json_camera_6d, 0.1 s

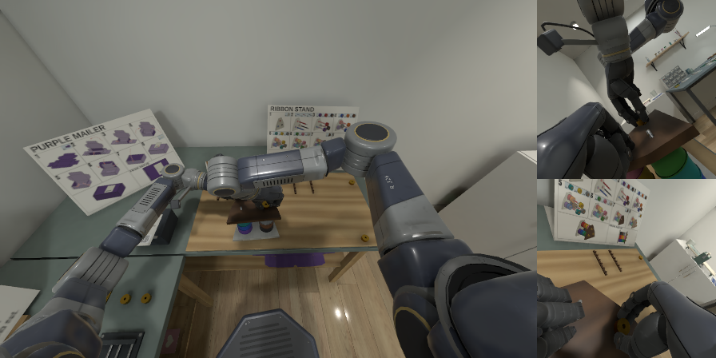R -8 79 574, 0 68 74, 82 -42 39, 17, tips 15 29 124, 24 61 125, 6 61 126, -10 43 56, -22 42 51. L -82 64 605, 71 53 46, -69 43 58, 0, tips 21 -44 80, 17 -48 124, 6 -44 75, -10 -40 66, -23 -38 59. Base. Camera 642, 0 -68 -73
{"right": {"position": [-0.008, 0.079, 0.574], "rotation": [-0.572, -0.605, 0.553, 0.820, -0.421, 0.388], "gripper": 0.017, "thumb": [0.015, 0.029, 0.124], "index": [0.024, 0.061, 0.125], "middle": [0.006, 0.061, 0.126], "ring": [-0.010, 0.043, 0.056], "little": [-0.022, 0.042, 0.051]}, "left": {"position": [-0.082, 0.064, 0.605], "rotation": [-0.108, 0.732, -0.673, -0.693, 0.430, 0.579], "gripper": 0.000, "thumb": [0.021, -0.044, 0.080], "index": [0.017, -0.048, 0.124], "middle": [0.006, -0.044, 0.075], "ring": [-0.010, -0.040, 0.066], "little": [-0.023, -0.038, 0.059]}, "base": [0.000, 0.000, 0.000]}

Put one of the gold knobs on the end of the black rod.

{"right": {"position": [-0.007, 0.078, 0.575], "rotation": [-0.579, -0.601, 0.551, 0.815, -0.426, 0.393], "gripper": 0.015, "thumb": [0.015, 0.028, 0.124], "index": [0.024, 0.062, 0.125], "middle": [0.006, 0.062, 0.126], "ring": [-0.011, 0.043, 0.056], "little": [-0.021, 0.042, 0.051]}, "left": {"position": [-0.082, 0.072, 0.614], "rotation": [-0.109, 0.727, -0.678, -0.706, 0.424, 0.568], "gripper": 0.000, "thumb": [0.021, -0.044, 0.080], "index": [0.021, -0.030, 0.117], "middle": [0.006, -0.044, 0.075], "ring": [-0.010, -0.041, 0.066], "little": [-0.023, -0.038, 0.059]}, "base": [0.000, 0.000, 0.000]}
